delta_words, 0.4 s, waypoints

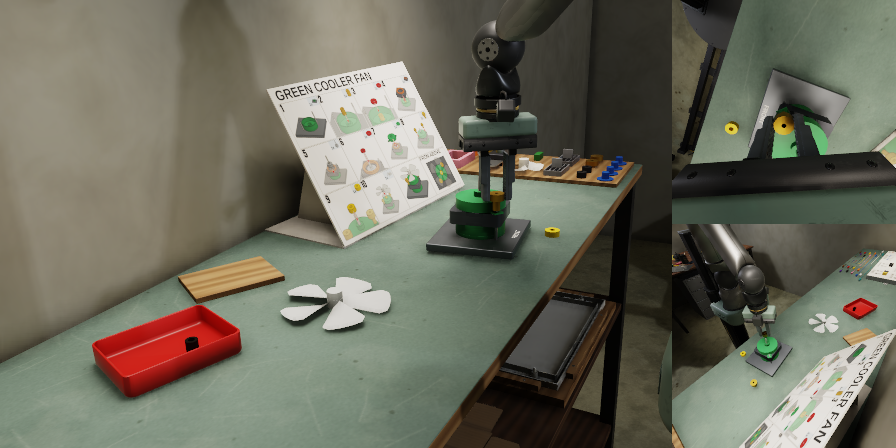R 235 307 998, 0 100 0, -100 0 1, 23. Base. Camera 404, -2 33 95, 100 7 0

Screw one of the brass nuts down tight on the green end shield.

R down 1 near 1 cw 51 close 23 B500499500
